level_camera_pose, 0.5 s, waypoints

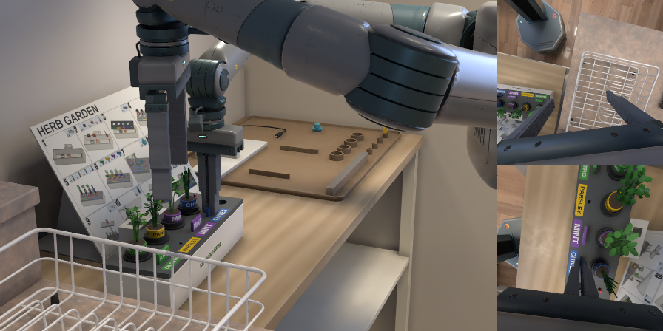R -85 595 1456, 0 100 1, -94 0 35, 5. L -112 366 1019, 0 100 0, -7 0 -100, 128. Base. Camera 697, -1 33 94, 100 2 0
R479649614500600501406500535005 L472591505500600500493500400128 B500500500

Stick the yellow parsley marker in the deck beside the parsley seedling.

R479649614500600501406500535020
